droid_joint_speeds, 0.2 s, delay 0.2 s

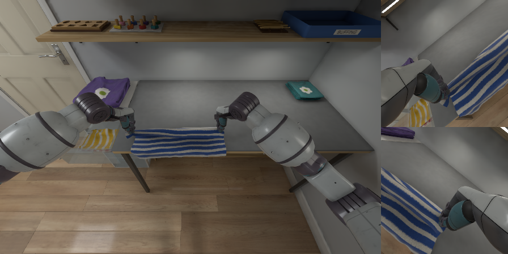R joints 48 38 -40 111 31 -81 37, 680 -159 900, -6 0 -100, 99 15 -6, 0, tips 23 48 155, 30 59 154, 10 59 154. L joints 49 59 -42 115 45 -69 36, 649 297 918, -7 1 -100, -99 15 7, 0, tips 17 -51 153, 29 -58 153, 3 -61 155. Torso joints 521. Base. Head 0 49. Camera 163 0 1492, 66 0 -75, 0 -100 0

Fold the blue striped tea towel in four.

[-0.09, 0.03, 0.00, 0.07, 0.00, -0.01, 0.04, 1.00, 0.000, 0.000, 0.000, 0.000, 0.000, 0.000, 0.000, 0.000, 0.000, -0.09, 0.02, -0.04, 0.04, -0.06, -0.01, 0.04, 1.00, 0.000, 0.000, 0.000, 0.000, 0.000, 0.000, 0.000, 0.000, 0.000, 0.000, 0.000, 0.000, 0.00, 0.00, 0.00]
